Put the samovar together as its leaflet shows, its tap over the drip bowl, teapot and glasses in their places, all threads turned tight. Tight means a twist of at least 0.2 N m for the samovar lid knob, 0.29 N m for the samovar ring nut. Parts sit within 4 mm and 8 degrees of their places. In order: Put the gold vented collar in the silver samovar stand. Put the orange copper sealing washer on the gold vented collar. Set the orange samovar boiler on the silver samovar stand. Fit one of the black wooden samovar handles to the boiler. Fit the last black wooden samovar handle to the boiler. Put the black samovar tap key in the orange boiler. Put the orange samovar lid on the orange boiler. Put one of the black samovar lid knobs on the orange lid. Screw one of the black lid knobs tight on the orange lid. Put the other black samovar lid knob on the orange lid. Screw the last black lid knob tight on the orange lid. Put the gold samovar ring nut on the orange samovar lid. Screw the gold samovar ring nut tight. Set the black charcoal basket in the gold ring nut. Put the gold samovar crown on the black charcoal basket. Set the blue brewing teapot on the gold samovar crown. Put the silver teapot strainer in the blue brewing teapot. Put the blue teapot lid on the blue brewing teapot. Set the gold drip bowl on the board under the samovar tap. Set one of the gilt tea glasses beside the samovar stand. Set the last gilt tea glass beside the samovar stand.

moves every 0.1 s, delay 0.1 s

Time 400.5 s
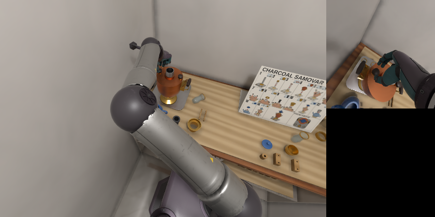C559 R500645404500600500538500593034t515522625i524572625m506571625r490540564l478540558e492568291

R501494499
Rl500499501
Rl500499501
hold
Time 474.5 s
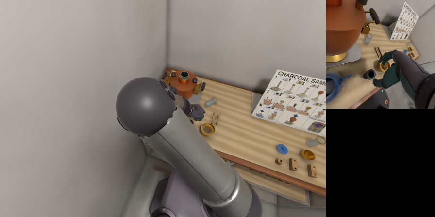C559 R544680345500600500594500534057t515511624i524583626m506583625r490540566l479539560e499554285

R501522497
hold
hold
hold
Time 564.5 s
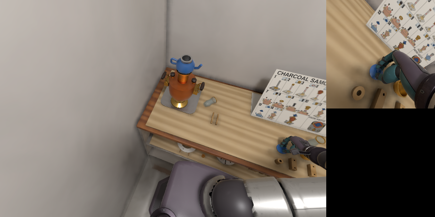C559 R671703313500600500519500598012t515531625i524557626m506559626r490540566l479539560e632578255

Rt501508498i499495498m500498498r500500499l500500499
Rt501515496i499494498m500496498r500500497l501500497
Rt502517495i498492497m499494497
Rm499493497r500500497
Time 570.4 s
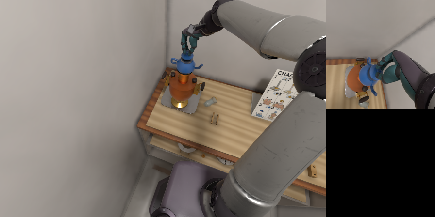C559 R532610392500600500444500583008t515533624i524555626m506558625r490543556l478542551e564535286

R502499498
R503499498
hold
R502499498
hold
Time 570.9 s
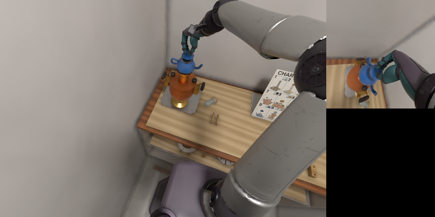C559 R532610392500600500444500583008t515533624i524555626m506558625r490543556l478542551e564535286

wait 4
R500501499501499502500
R500503499502500503500
R501506499502500503500
R501506498
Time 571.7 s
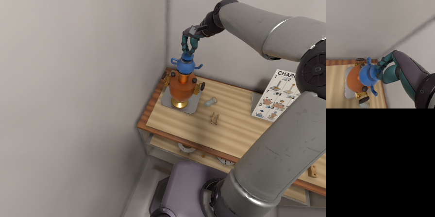C559 R532611392498600501444498583008t515533624i524555626m506558625r490543556l478542551e565535286

R500507498
R500506498
R501504499
hold
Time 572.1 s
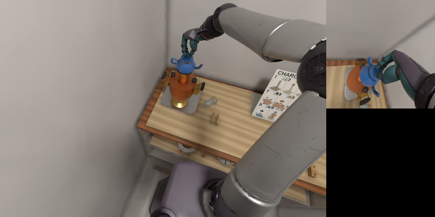C559 R532613392497600502444497583008t515533624i524555626m506558625r490543556l478542551e566535286

hold
Rt502511497i498493497m500494497
Rt502513497i497492497m500493497
R501500498t502514496
Ri498492497m500493497
hold
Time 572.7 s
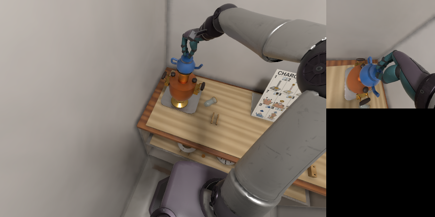C559 R532613392497600502444497583008t515533624i523555626m506558625r490543556l478542551e566535287

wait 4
Rt501507498i499496498m500496498
Rt500499500i500499500m500499500
Rt500498500i500502500m500502500
Rt500496500i500504500m500504500
Rt500491500i501511500m500510500r500499502l500499501
Ri501514500m500510500r500497503l501497503
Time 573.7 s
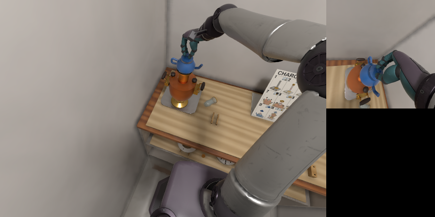C559 R532614392497600502444497583014t515530624i524558626m506561625r490543556l478542551e566535287

Rt500497500i499509500m500506500r500498506l500498505
Rm500501500r500499504
Ri499499500r500500503l500500503
Rr500500502l500501503
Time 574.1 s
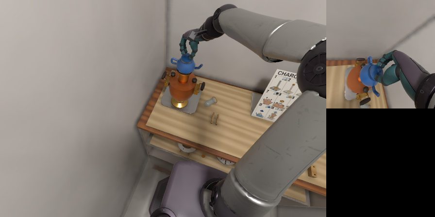C559 R532614392497600502444497583028t515525625i524569626m506568625r490541561l478539556e566535287

R501495499r500500502
R501488499r500500502l501500502
R501481499r500500502l501500501
R500478498r500500502
R500481498r500500502l500500501
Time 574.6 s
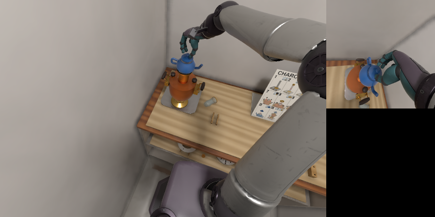C559 R532611392497600502444497583027t515526625i524568626m506568625r490540564l479540558e566535286

hold
R501494499l500499501
hold
hold
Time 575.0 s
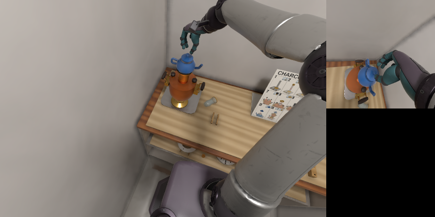C559 R532606392497600502444497583027t515526625i524568626m506568625r490540566l478539559e565534285

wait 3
R511496496t500489500i500512500m500511500
R522493493499502501500t500477500i500523500m500523500
R540491487499504502500t500477500i500523500m500523500
R553493480498506503500
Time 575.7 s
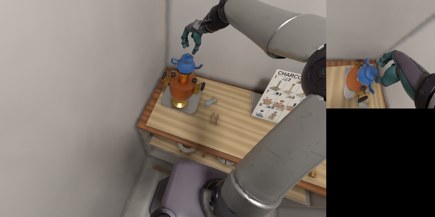C559 R535605391497600502444497583046t515517625i524578626m506578626r490540566l479539560e566534284

R563500473498509504500
R568508468498511504500
R568517464497513505500
R566523462497513506500
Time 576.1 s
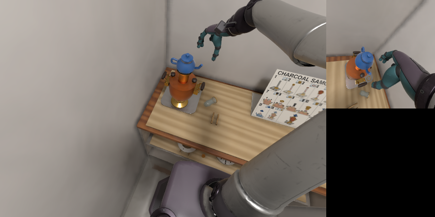C559 R554605384493600500453497588076t515501625i524592626m506592625r490540566l479539560e569532276

R563529459497515506500
R561533458497516507500
R559536457497517507500
R559537457497517508500
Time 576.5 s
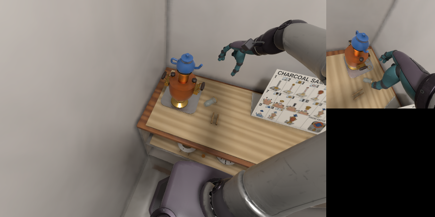C559 R575614372486599499468497595076t515501625i524592626m506592625r490540566l479539560e572530269

R559537458498518508500
R561537459498519508500
R561536459499520509500
R561536460499520509500
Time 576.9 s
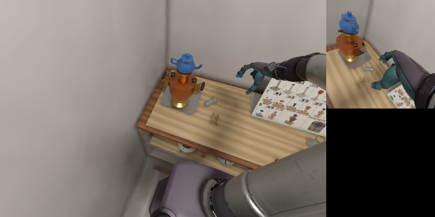C559 R595626358476597500489497599076t515501625i524592626m506592625r490540566l479539560e578531266

R562536460500520509500
R562535460500521509500
R563535460501521509500
R562535460502521509500
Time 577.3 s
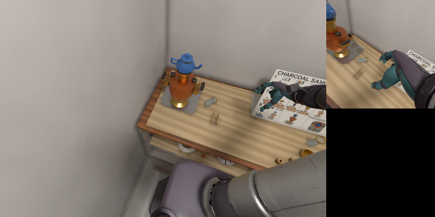C559 R616639346466594506513498599076t515501625i524592626m506592625r490540566l479539560e589535264

R562535460502520509500
R562535460503520508500
R561535460503520508500
R561535461504520508500
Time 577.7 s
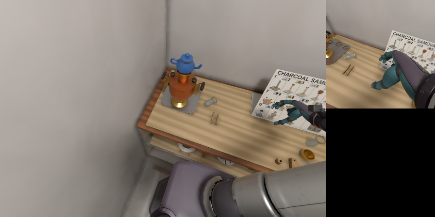C559 R637650334459589517536499593076t515501625i524592626m506592625r490540566l479539560e603543261

R561536461504520507500
R561536461504519507500
R560536461504518506500e536540484
R560537462505517506500e535543484
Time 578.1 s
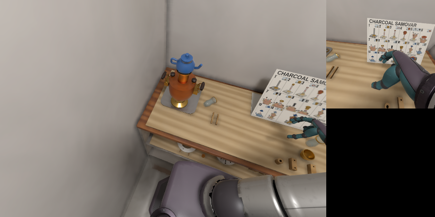C559 R658662322456584531557499582076t515501625i524592626m506592625r490540566l479539560e616554255

R559537463505516505500
R559538463505516505500
R559539464504515504500
R558540465504514503500
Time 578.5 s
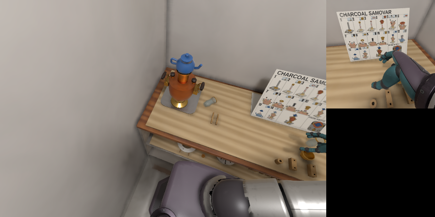C559 R678675310457579544571500570076t515501625i524592626m506592625r490540566l479539560e628569250

R553539469504511502500
R546538475503509502500
R534534483502507501500
R522528491501505501500
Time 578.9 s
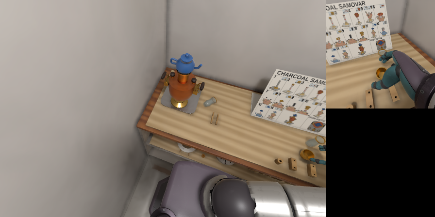C559 R697688300460575553580500560076t515501625i524592626m506592625r490540566l479539560e636589245

R511517497501503500500
R504508499
hold
R499500500
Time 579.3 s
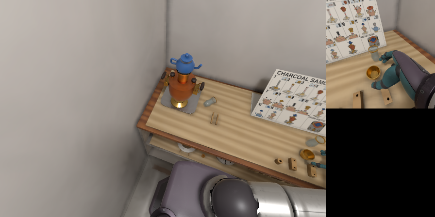C559 R703696298462574555583500556076t515501625i524592626m506592625r490540566l479539560e638599245

hold
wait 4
R498499501
R497499501
hold
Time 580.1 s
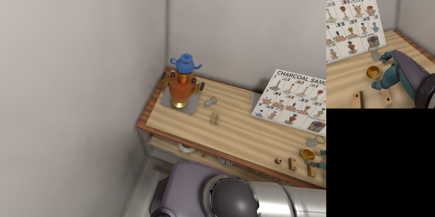C559 R703696298462574555583500556076t515501625i524592626m506592625r490540566l479539560e638599245

hold
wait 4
R498503502
R496508505
R493513509
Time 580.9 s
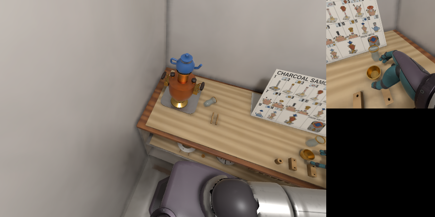C559 R703697299462574555583500556076t515501625i524592626m506592625r490540566l479539560e638599245

R491516512
R491515511
R492513510
hold
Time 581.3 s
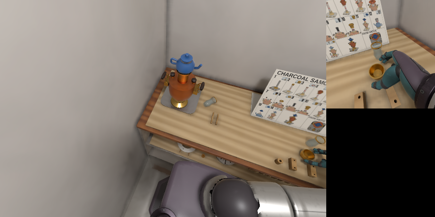C559 R700702302462574555583500556076t515501625i524592626m506592625r490540566l479539560e639602246

R497503503
hold
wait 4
Rt500504500i500497500m500495500
hold
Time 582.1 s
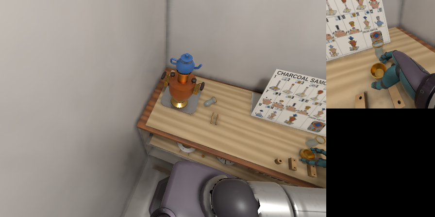C559 R700703304462574555583500556076t515501625i524592626m506592625r490540566l479539560e639603246

Rt500504500m500495500
Rt500504500i500497500m500495500
Rt500504500i500497500m500495500
Rt500504500m500495500
Rt500504500i500497500m500495500
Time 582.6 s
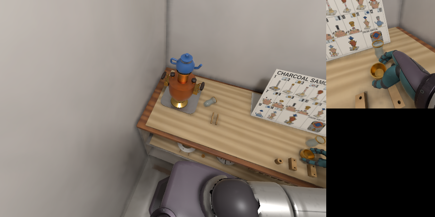C559 R700703304462574555583500556065t515507625i524588626m506585625r490540566l479539560e639603246

Rt500504500i500497500m500495500
Rt500504500i500497500m500495500
Rt500504500i500497500m500495500
Rt500499500i500496500m500500499
hold
Ri500496500
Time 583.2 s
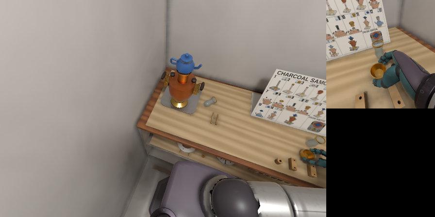C559 R700703304462574555583500556055t515510625i524582626m506580625r490540566l479539560e639603246

Ri500495500
Rm500500501
Rt500503500i500498500
Rt501511499i499497499m500496500r500500499l500501498
Rt501517498i499494498m500493498r500500497l501500497
R499497500t501518498i499491499m500492498
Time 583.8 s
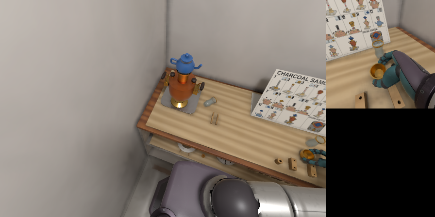C559 R700703304462574555583500556054t515510624i524579626m506580626r490540566l478539559e639603246

R499492500t501518498i499489499m500491498r500500497l501501497
R499487500i499489499r500500497l501501497
R499484500
R499486499r500500497l500500498
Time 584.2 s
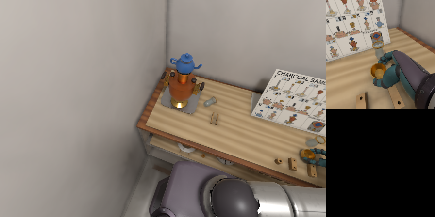C559 R700702304462574555583500556051t515512624i524578625m506578625r490540562l479540556e639601246

hold
Rr500501497l500500498
hold
hold
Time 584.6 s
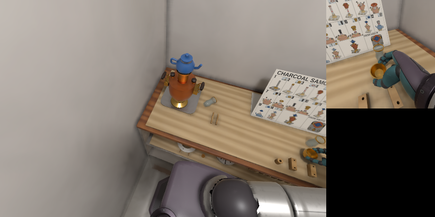C559 R700698304462574555583500556051t515512624i524578625m506578625r491541558l479540553e638598246

Rr499501498l500501499
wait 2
R490493498r500502499l500501499
R480486498e495477496
R466476502e489460493
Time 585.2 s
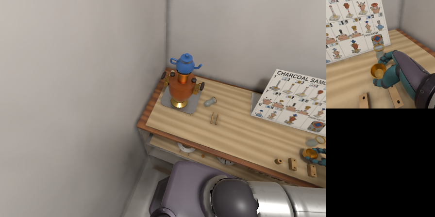C559 R698698303462574555583500556051t515512624i524578625m506578625r490542556l478541551e638598246

R454470510e485452493
R445467521500498500500e483450496
R441468531500495500500e482453502
R440472540500492500500
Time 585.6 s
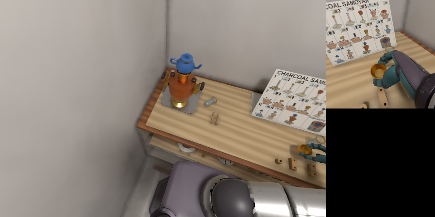C559 R684688307462574555582500557051t515512624i524578625m506578625r490543556l478542551e634583244

R440476545500490500500
R440481550500489500500
R441484552500488500500
R442488554500486500500
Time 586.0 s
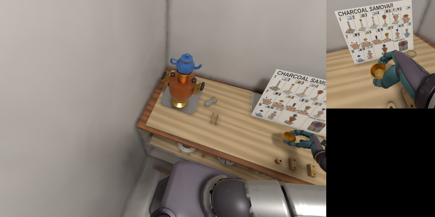C559 R664681322457574551576500565051t515512624i524578625m506578625r490543556l478542551e629571247

R442491555500485500500
R443494555500484500500
R443496556500484500500
R443498556499484500500e495501541
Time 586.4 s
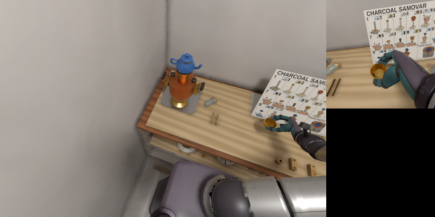C559 R644678340449575542563500577051t515512624i524578625m506578625r490543556l478542551e627568255

R442499556500483500500e494503544
R443501556500483500500
R443503556500483500500
R443504555500483500500
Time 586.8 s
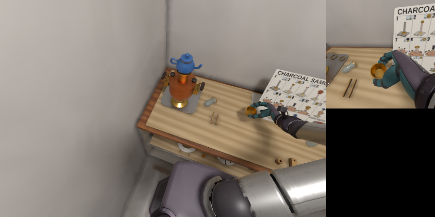C559 R624678358441575531547501588051t515512624i524578625m506578625r490543556l478542551e625569269

R442505555500483500500
R442507554500483500500
R441509554500484499500
R441510553500484499500
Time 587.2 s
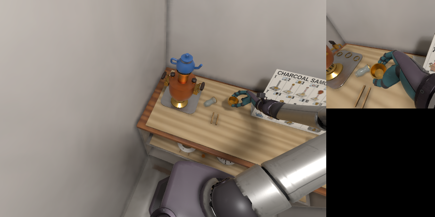C559 R605680376436575518528501596051t515512624i524578625m506578625r490543556l478542551e621573285

R441511553500485499500e472520555
R441512552500486500500e468523555
R440513551500486500500
R440515550500487500500
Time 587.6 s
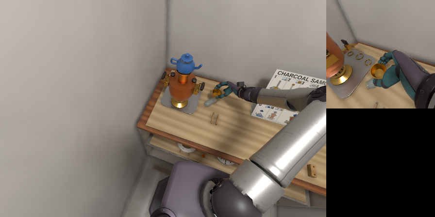C559 R585685394434575506511501599051t515512624i524578625m506578625r490543556l478542551e613580303

R440515550500489499500
R440517549500490499500
R440517547501492499500
R443518542501494500500
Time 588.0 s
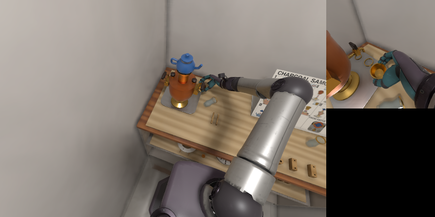C559 R565690410434575497497502600051t515512624i524578625m506578625r490543556l478542551e599590319

R449518536
R459516527
R469514519
R482508510
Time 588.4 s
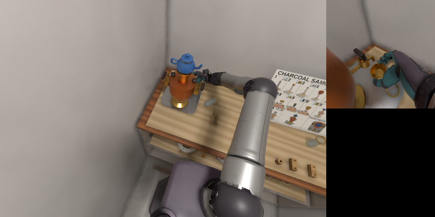C559 R548696421434575494493501600051t515512624i524578625m506578625r490543556l478542551e587601329

R492504504t500519498
R498500500
hold
hold
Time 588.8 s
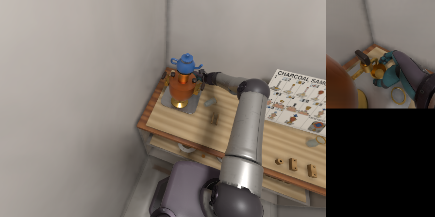C559 R544698423434575495493501600051t514512624i524578625m506578625r490543556l478542551e583605330

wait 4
R502499498
hold
Rt502519498
hold
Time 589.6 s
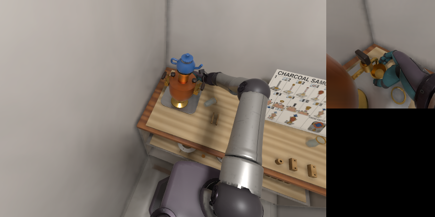C559 R545698423434575495493501600051t514512624i524578625m506578625r490543556l478542551e584605330

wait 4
R501501500499500500500
R501503501
R500505501
R500505499499500500500
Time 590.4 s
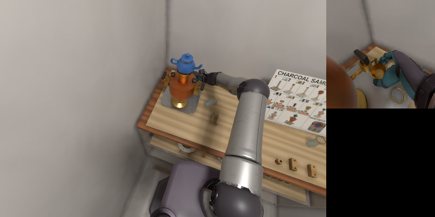C559 R545699424434575494493502600051t514512625i524578625m506578625r490543556l478542551e583605331

R500505499
R500505498
hold
Rt503519498
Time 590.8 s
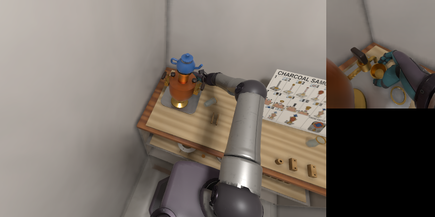C559 R545701424434575494493503600051t514512625i524578625m506578625r490543556l478542551e582607331

R501500499
hold
hold
hold
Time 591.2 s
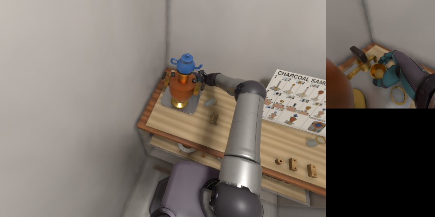C559 R545701424434575494493503600051t516512625i524578625m506578625r490543556l478542551e582608331

hold
Rt500509499i500495499m500496499
Rt499500500i500499500m500499500
Rt500498500i500502500m500502500
Rt500496500i500504500m500504500
Rt500491500i499512500m500512500r500499502l500499501
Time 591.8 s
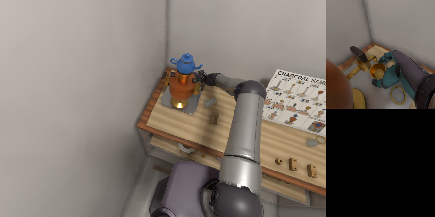C559 R545702424434575494493503600055t516509625i524580625m506579625r490543556l478542551e582608331

Rt500491500m500511500r500496504l501497503
Rt500495500r500499505l500499504
Rt499500500i500502500m500502500r500499503l500499503
R502496499r500501505l500501504
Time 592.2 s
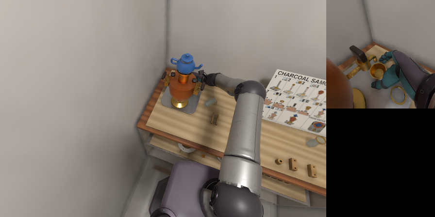C559 R545702424434575494493503600074t516501625i523591625m506590625r490541560l478540554e582608331

R506492499l501499504
R510488499t500501500l501499504
R514483499r500500502
R515482500
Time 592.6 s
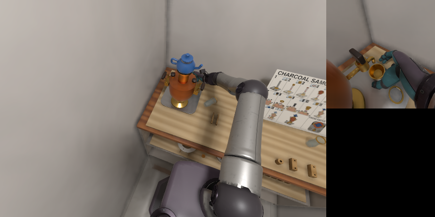C559 R547699424434575494493503600072t515503625i524591626m506590625r490541564l479539559e583607331

R514483500r500499501
R511487500r500499501e500495500
Re498497500
hold
